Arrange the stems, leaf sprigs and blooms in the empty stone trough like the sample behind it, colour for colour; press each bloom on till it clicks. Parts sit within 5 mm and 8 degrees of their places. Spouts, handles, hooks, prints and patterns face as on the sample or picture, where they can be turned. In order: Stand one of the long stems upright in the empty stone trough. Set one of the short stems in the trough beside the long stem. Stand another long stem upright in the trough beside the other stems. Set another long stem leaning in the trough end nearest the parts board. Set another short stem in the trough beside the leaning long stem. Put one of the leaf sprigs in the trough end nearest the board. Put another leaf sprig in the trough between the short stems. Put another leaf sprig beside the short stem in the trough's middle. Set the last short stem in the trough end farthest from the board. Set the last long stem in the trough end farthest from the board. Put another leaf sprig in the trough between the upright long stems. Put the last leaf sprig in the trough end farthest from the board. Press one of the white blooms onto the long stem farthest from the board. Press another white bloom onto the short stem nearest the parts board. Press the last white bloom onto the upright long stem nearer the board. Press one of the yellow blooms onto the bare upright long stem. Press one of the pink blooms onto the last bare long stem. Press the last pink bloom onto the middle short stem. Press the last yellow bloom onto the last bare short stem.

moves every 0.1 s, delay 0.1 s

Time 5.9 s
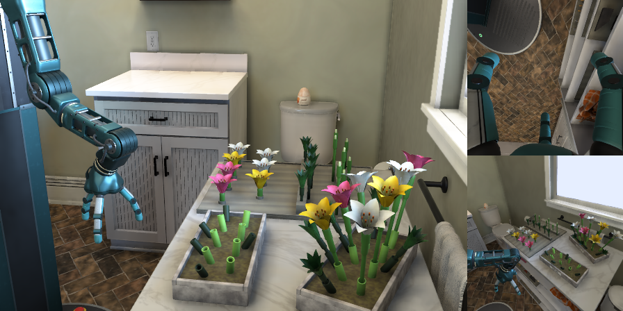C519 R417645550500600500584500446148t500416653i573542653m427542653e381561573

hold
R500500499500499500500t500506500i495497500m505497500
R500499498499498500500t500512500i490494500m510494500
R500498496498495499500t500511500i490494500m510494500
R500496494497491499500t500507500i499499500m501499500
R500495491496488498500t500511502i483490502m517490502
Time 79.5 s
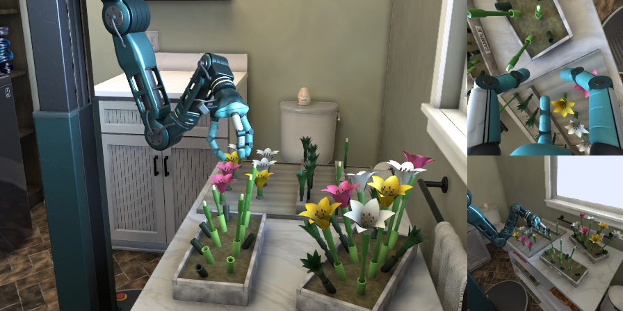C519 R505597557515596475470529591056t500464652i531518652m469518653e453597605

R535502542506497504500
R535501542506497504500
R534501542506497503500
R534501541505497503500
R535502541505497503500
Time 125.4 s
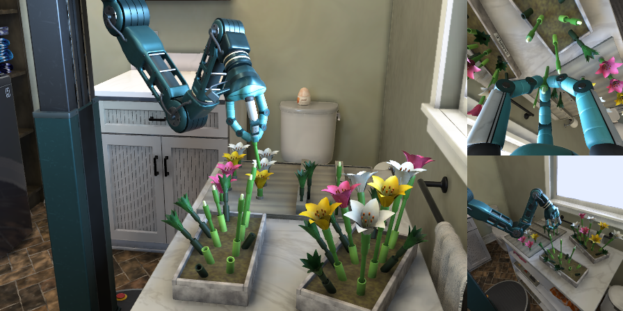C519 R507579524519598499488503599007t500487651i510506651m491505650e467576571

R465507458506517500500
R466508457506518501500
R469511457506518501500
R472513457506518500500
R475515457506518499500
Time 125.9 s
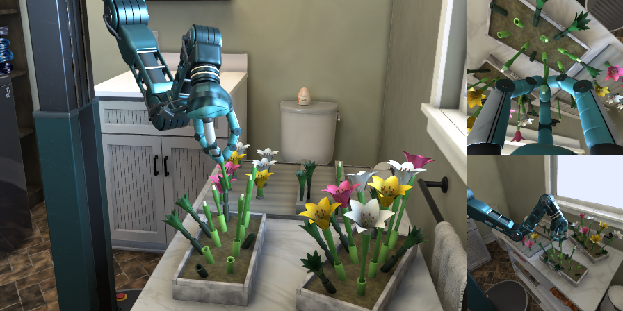C519 R490585501519598505521491597007t500487651i510506651m491505650e458571558

R477517458506518500500
R481518461506516500500
R485518464505515499500
R491517472504512499500
R495516479502510500500
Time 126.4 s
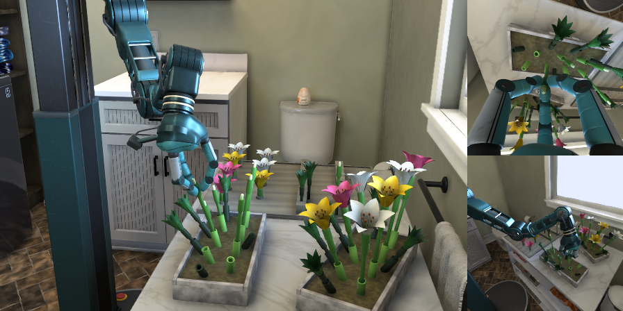C519 R480594481523597511547479586007t500487651i510506651m491505650e453559547

R498513487501506500500
R500509494500503500500
R501504499
hold
R501500501
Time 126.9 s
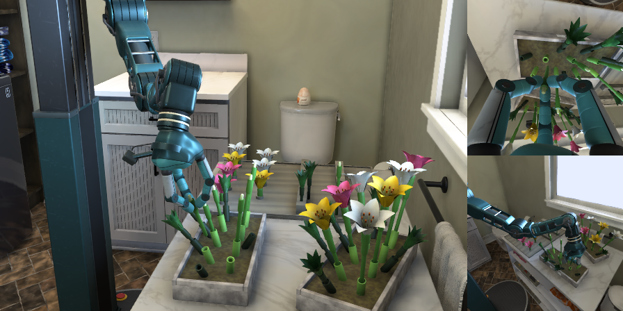C519 R480598477523597510553479582007t500487651i510506651m491505650e453557545

hold
R500501500
R499504499
R498508498
R498513498501500500500
R499517499
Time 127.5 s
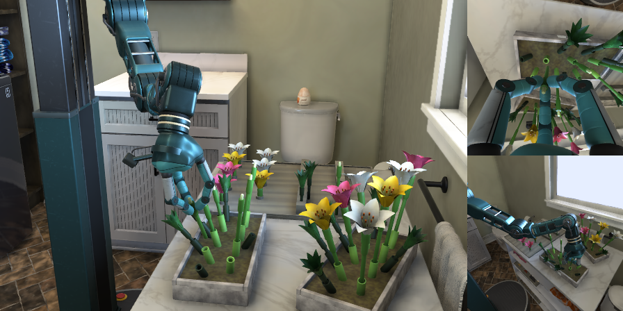C519 R479601477523597510553479582007t500487651i510506651m491505650e452557545

R501516500
R503514502
R504512502
R504511503
R503511502
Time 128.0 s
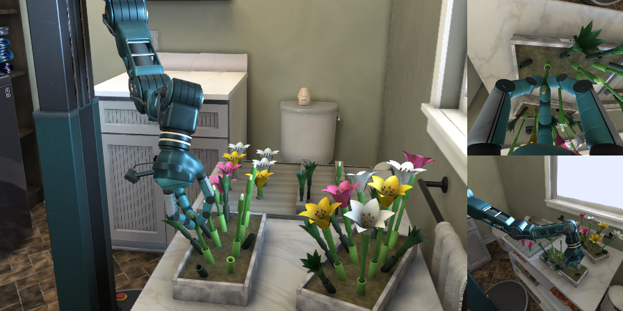C519 R480609477523597511553478582007t500487651i510506651m491505651e453559546

R503511502
R503510502
R503508502
hold
hold
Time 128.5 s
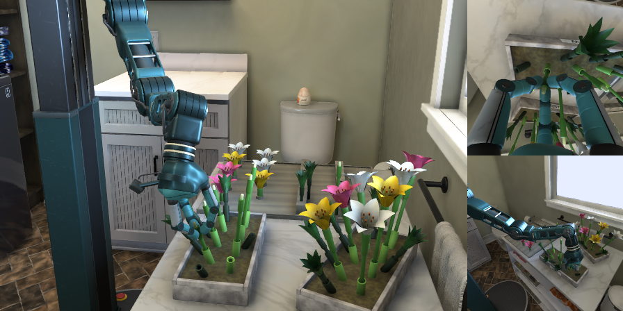C519 R482613478523597511553478582007t500487651i510506650m491505650e453560547

hold
Rt500507496i491495495m509495494
R500501500t500502499i497498499m503498499
Rt500499500i501500500m499500500
Rt500499500m499501500
Rt500498500i501501500m499501500
Rt500498500i502501500m498501500
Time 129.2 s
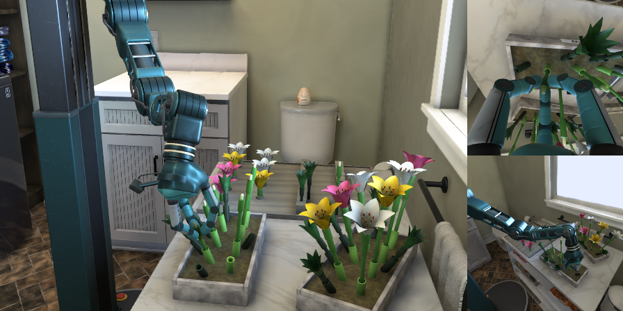C519 R482613478523597511553478582011t500486651i512507651m489506651e453560547

Rt500495500i505503500m494503500
Rt500495501i506503501m494504501
Rt500495501m494503501
R500499500i503502501
R499498500m498501501
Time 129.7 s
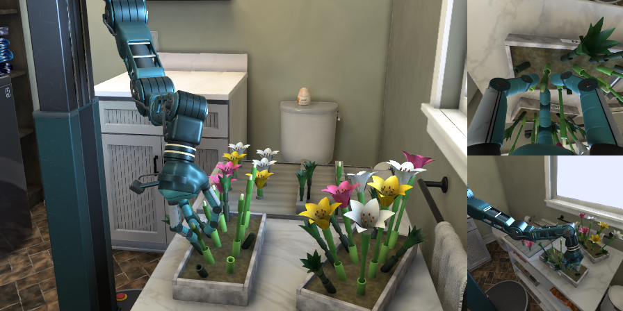C519 R482614478523597511553478582024t500479652i518510652m483510652e453560547

R499496499
R498495499
R497493499
R497493498
R497493498
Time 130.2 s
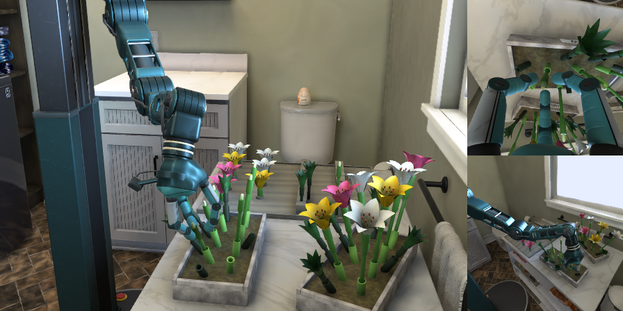C519 R481611478523597511553478582027t500478652i519511652m481511652e453559547

R497493498
R497492498
R498492498
R498493499
R497492498
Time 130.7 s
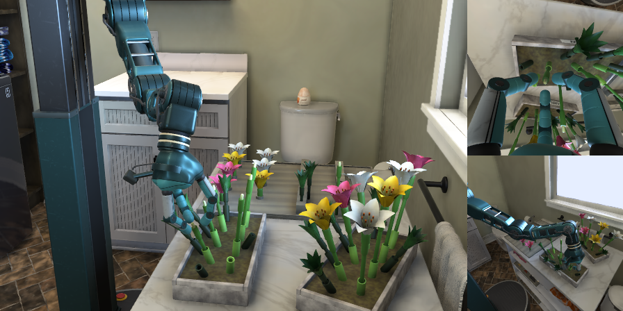C519 R479607477523597511553478582027t500478652i519511652m481511652e452558546

R495489498
R494485499500499500500
R495483501499498500500
R498484511498495500500
R502487525498491499500
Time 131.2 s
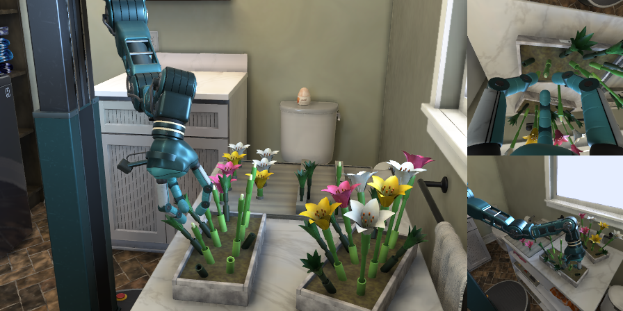C519 R477600476523597510551479584027t500478652i519511652m481511652e451559546

R508491539497487498500
R513494548496485498500
R516497552496484498500
R518499553497484498500
R519500552497485498500
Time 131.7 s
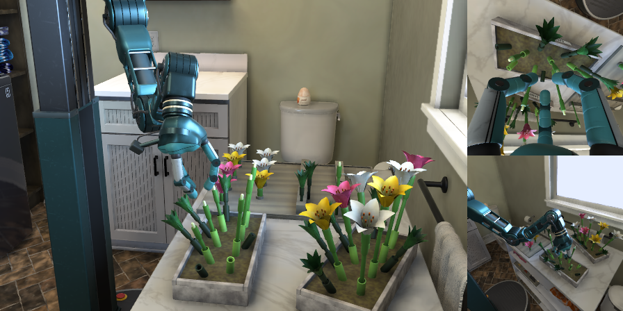C519 R482596499524597509528484595027t500478652i519511652m481511652e451577561

R520501551497486498500
R520502551496486498500
R521502551496486498500
R521502551497486498500
R521502551497487498500
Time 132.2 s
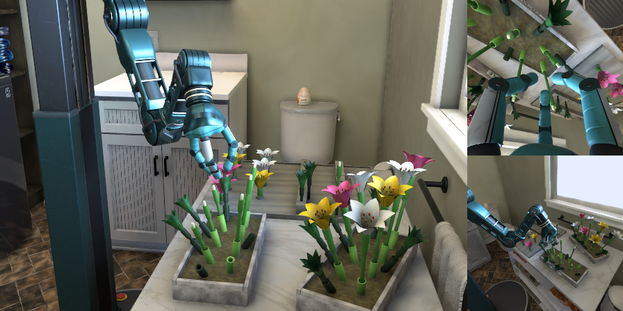C519 R493597527525597507502492600027t500478652i519511652m481511652e453589578

R522502550497487498500
R522502550497488498500
R521501550497488497500
R521500551496488497500
R520500550496488497500
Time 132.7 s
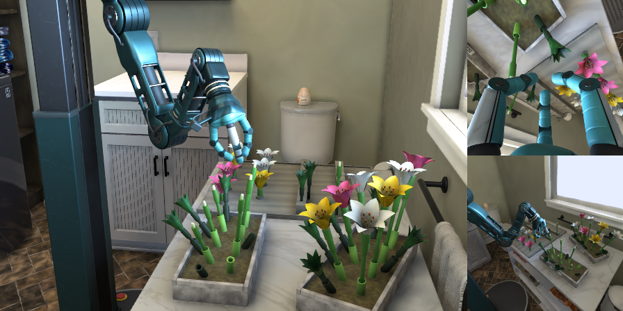C519 R504597554527596506479500598027t500478652i519511652m481511652e454595594

R520500551497487497500
R519499551497487497500
R519497551497488497500
R518497552497488497500
R516496552496487497500
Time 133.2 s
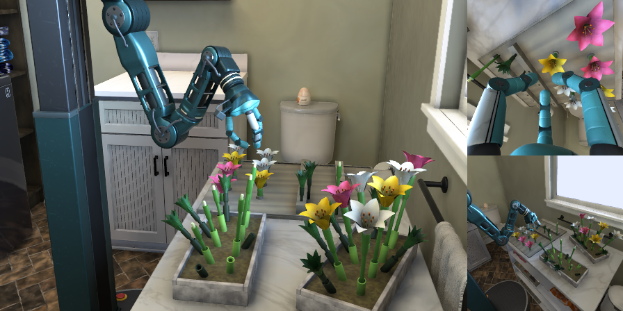C519 R515597581531595506457508590027t500478652i519511652m481511652e454598608

R514495552496487496500
R512493552497487496500
R510492553497486496500
R509491553497485495500
R507490553497485495500
